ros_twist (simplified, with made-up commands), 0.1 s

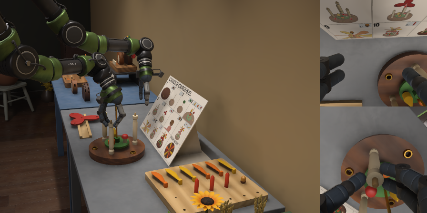R 456 157 165, -1 0 -100, -89 46 1, 18, tips 0 -18 144, 12 16 146, -12 18 146. L 593 401 187, 0 -3 -100, 13 -99 3, 75, tips 0 47 145, 12 -46 147, -12 -45 147. Base. Camera 539 -1180 685, 7 95 -32, 100 -7 3

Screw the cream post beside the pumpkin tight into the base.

right_twist: {linear: {x: 0.010, y: 0.010, z: 0.006}, angular: {x: -0.01, y: -0.07, z: 2.04}}
right_gripper: {position: 0.018}
right_thumb: {thumb_x: 0.000, thumb_y: 0.000, thumb_z: 0.000}
right_index: {index_x: 0.000, index_y: 0.000, index_z: 0.000}
right_middle: {middle_x: 0.000, middle_y: 0.000, middle_z: 0.000}
left_twist: {linear: {x: 0.000, y: 0.000, z: 0.000}, angular: {x: 0.00, y: 0.00, z: 0.00}}
left_gripper: {position: 0.076}
left_thumb: {thumb_x: 0.000, thumb_y: 0.000, thumb_z: 0.000}
left_index: {index_x: 0.000, index_y: 0.000, index_z: 0.000}
left_middle: {middle_x: 0.000, middle_y: 0.000, middle_z: 0.000}
cmd_vel: {linear: {x: 0.000, y: 0.000}, angular: {z: 0.00}}
